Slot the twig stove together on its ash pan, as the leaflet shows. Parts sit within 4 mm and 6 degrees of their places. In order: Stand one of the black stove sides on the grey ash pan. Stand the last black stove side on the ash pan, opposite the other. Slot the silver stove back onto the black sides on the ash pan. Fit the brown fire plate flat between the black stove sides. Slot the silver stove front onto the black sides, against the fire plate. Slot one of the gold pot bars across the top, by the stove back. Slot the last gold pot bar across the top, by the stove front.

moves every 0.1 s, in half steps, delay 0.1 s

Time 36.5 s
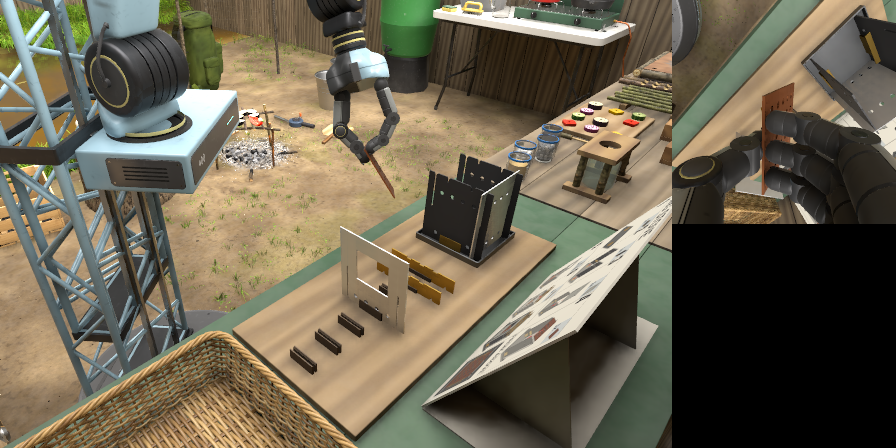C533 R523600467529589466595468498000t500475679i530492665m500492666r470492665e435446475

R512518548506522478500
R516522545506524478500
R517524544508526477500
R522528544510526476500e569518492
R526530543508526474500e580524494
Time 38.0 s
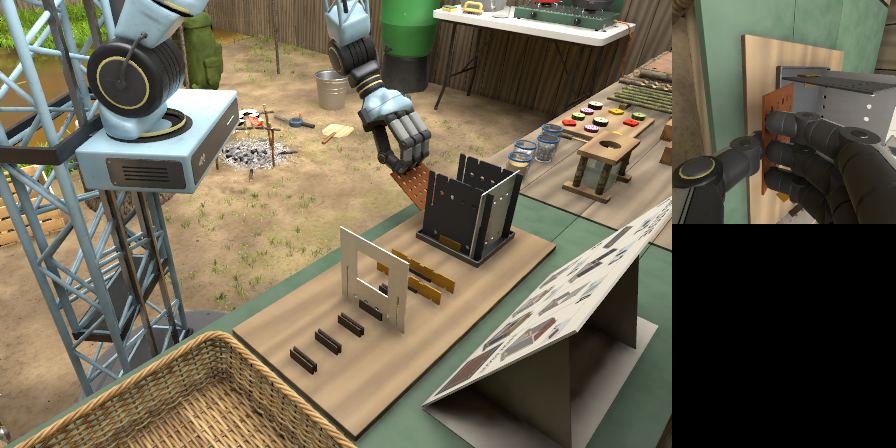C533 R545623493548575454553433448000t500475680i530492665m500492665r470492665e488468478

hold
hold
R500498497
R504496495497500500500
R511500487496500498500
R519504482494500495500
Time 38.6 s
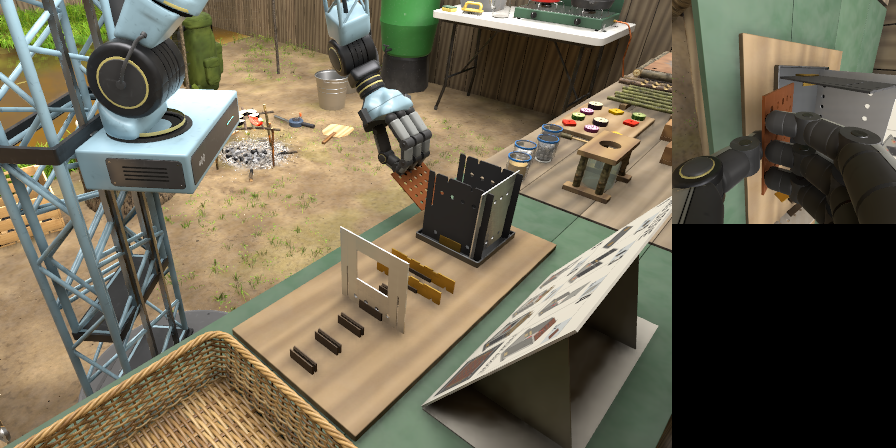C533 R546622492548574453553432449000t500475680i530492665m500492665r470492664e488468478

R531508471491500491500
R536508464490500490500
R540512459489500488500
R540512459489500488500
R540514459489500488500
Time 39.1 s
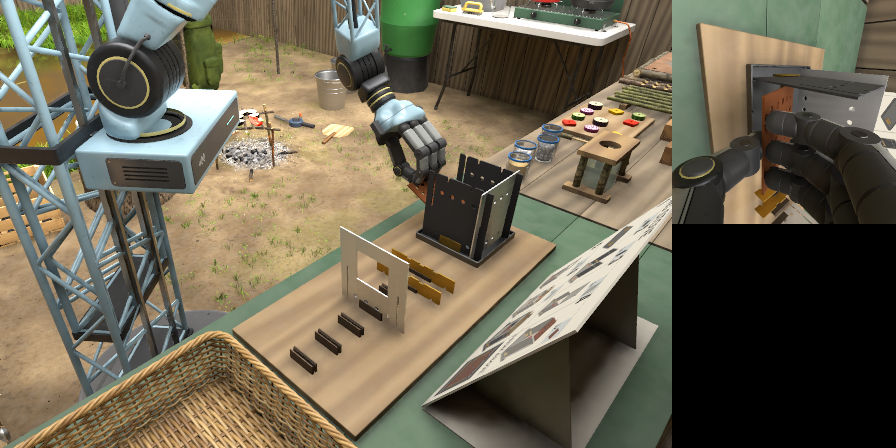C533 R556625483554565447547424455000t500475680i530492665m500492665r470492664e496474478

R540514459489500488500
R540516459489500488500
R537516463489500488500
R527522473
R514528485496500495500
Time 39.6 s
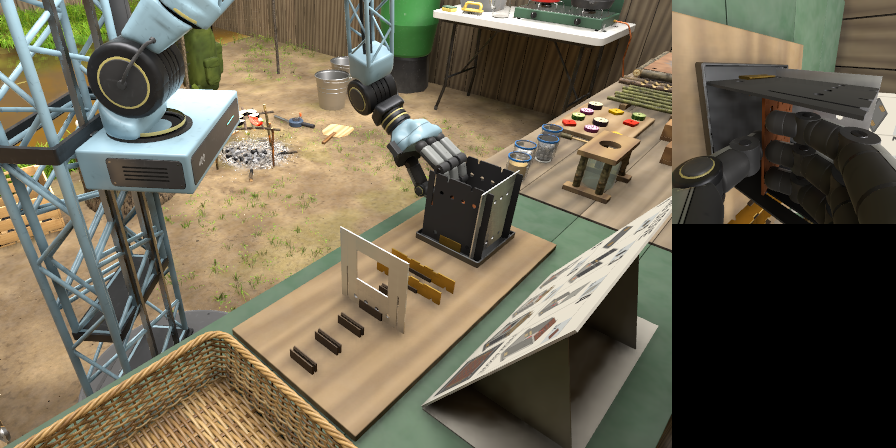C533 R566629473559556442540417461000t500475680i530492665m500492665r470492664e505483477

R505532494498500497500
R502534499
R498530501i500501497m500501497r500501498
R498524501m500503498
Ri500501497r500501497
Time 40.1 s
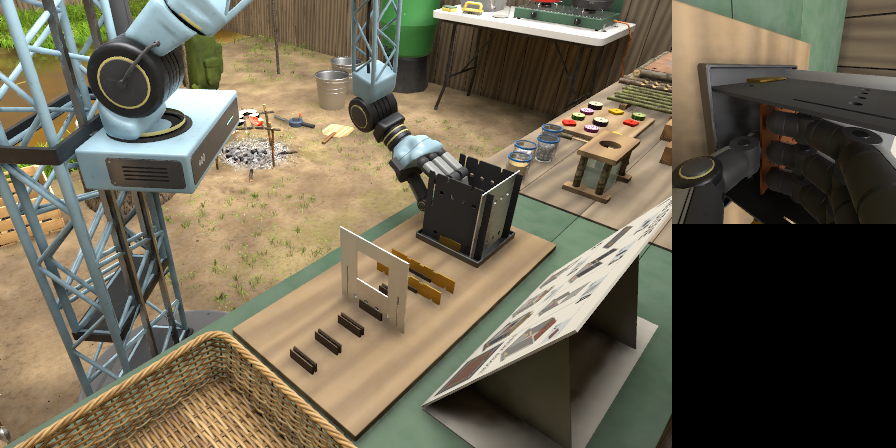C533 R566637472560554441538416463000t500476679i530496664m500496664r470495664e511490478

R500506500i500497497m500498497r500497497
Ri500492497m500493496r500492497
Ri500492499m500491497r500493500
R502502499t500513495i500496500m500496499r500496500
Rt500505499i500499500m500499500r500499500
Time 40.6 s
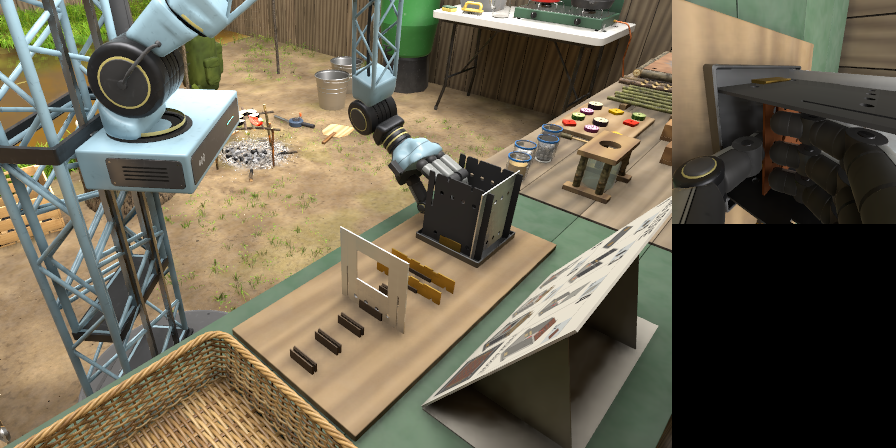C533 R566637472560553441538415463000t500476679i530496664m500496664r470496664e512491478

R503504498t500502499i500502499m500502499r500502499
Rt500501500m500502500
R500500497501500502500t500501499i500502500m500503500r500502500
R495498504505500506500i500502501r500502501
R490496510510500510500t500498499i500505502m500505502r500505502
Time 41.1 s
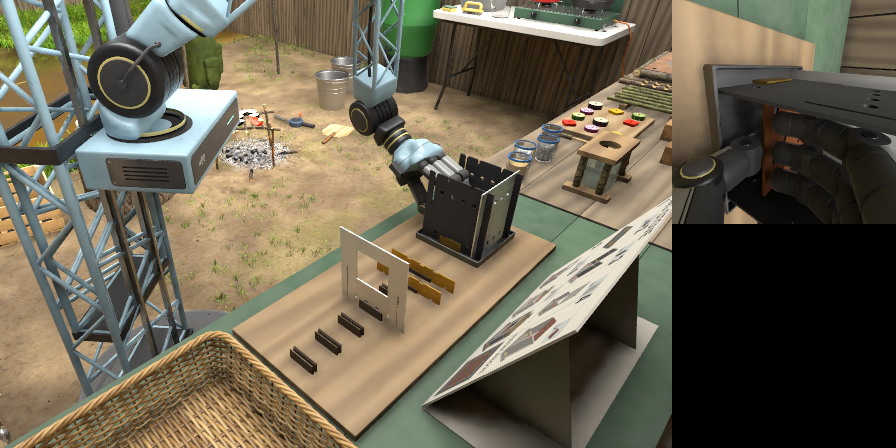C533 R566638472560555441539416462000t500475679i530498663m500499664r470498663e512491478

R483490517518500519500t500495498i500515507m500513506r500514507e464458467
R476480522523500525500t500495497i500519510m500518510r500519510
R473458524525500524500t500498497i500517509m500517509r500517509
R472436525521498522500t500501498i500512507m500513507r500513507
R470416524513490518500t500502499i500507504m500507504r500507505
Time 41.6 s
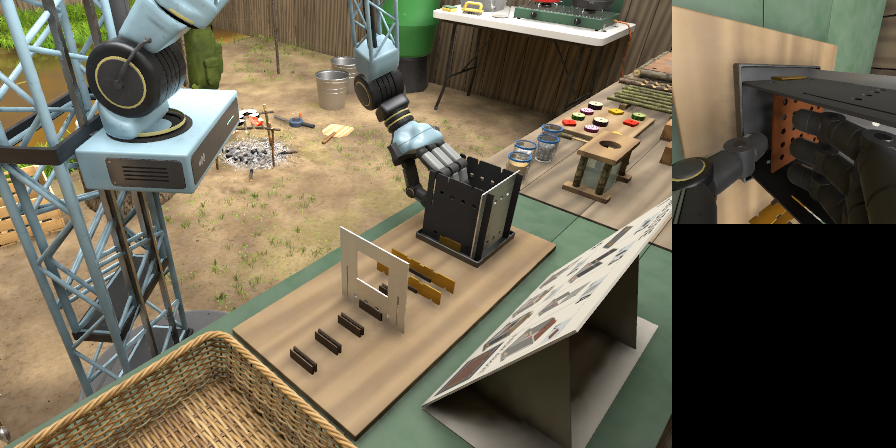C533 R561632477549573452552431449023t500471676i530518674m500518674r470517674e501479471

R471406521505484514500t500502500i500504503
R472406513502478513500t500502500
R478414504502474516500m500501501r500501501
R483422493501472519500
R488432487500474520500
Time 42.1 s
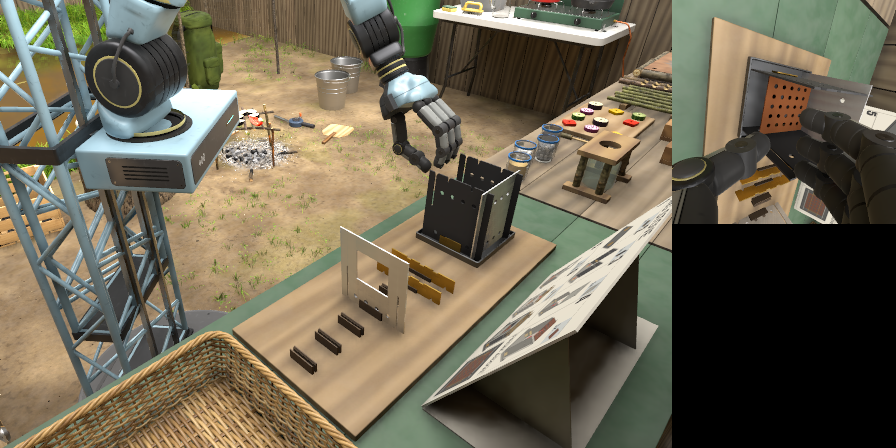C533 R553608481545582464571443460026t500474676i530524678m500523678r470523678e468456470

R490438483500476520500
R492446476500478517500
R492452469502478516500
R493458463502480516500
R495462459502480516500
